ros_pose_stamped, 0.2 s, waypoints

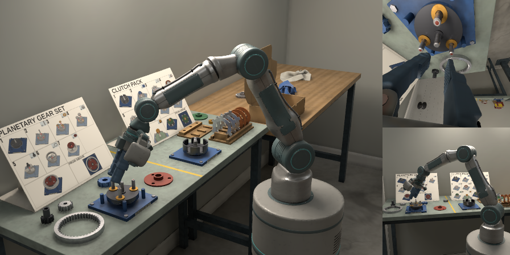R 467 501 115, 25 43 -87, -76 64 10, 35. Base. Camera -450 1593 838, 46 -81 -36, -87 -49 -2
pose: {position: {x: 0.4673, y: 0.5010, z: 0.1149}, orientation: {x: -0.397, y: 0.881, z: 0.152, w: 0.210}}
gripper: {position: 0.0351}
base: {forward: 0.0000, left: 0.0000, turn_left: 0.000}

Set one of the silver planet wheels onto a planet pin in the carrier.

pose: {position: {x: 0.4908, y: 0.5457, z: 0.1016}, orientation: {x: -0.398, y: 0.878, z: 0.142, w: 0.225}}
base: {forward: 0.0000, left: -0.0003, turn_left: 0.000}
